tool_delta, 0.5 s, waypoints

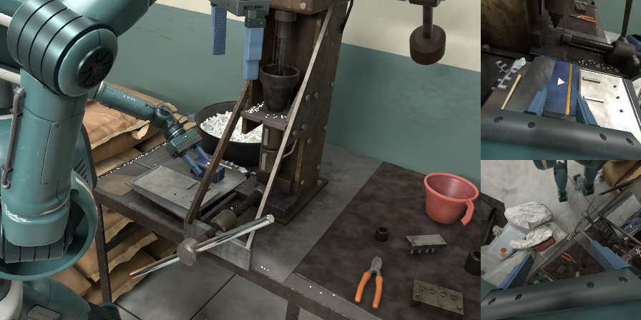R 2 204 665, 0 100 0, -41 0 91, 110. L -72 724 1216, 67 60 -44, -55 2 -83, 45. Base. Camera 800, 3 49 87, 100 -6 0

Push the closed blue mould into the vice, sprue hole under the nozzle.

R501499500500500500500 L533451532500503498488 B500500500
